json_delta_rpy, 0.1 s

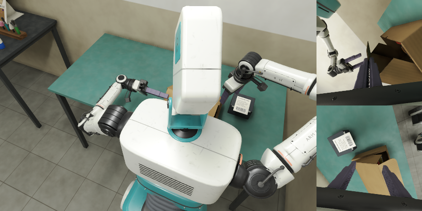R 452 -98 270, 24 9 -97, -85 51 -17, 75. L 408 194 175, 1 -100 0, 53 0 -85, 3. Base. Camera -290 -77 1018, 58 26 -77, 42 -91 1

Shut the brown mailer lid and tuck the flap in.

{"right": {"position": {"x": -0.3, "y": 14.2, "z": -1.4}, "rotation": {"roll": -1.0, "pitch": 0.7, "yaw": 3.3}, "grip": 0.62}, "left": {"position": {"x": 1.9, "y": -0.1, "z": -2.5}, "rotation": {"roll": 0.1, "pitch": -3.9, "yaw": 0.0}}}
